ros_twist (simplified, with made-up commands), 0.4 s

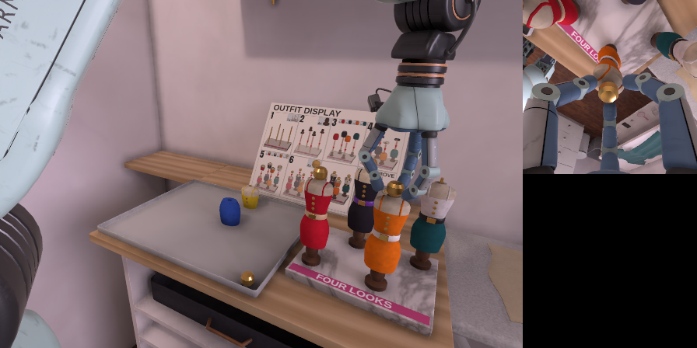R 303 -404 213, -1 1 -100, -12 -99 -1, 36, tips 0 -26 147, 23 13 147, -22 13 146. Base. Camera -143 -244 385, 93 11 -36, 13 -99 3

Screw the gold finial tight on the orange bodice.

twist: {linear: {x: 0.002, y: 0.001, z: 0.000}, angular: {x: 0.01, y: 0.00, z: 2.08}}
gripper: {position: 0.035}
thumb: {thumb_x: 0.000, thumb_y: 0.000, thumb_z: 0.000}
index: {index_x: 0.000, index_y: 0.000, index_z: 0.000}
middle: {middle_x: 0.000, middle_y: 0.000, middle_z: 0.000}
cmd_vel: {linear: {x: 0.000, y: 0.000}, angular: {z: 0.000}}
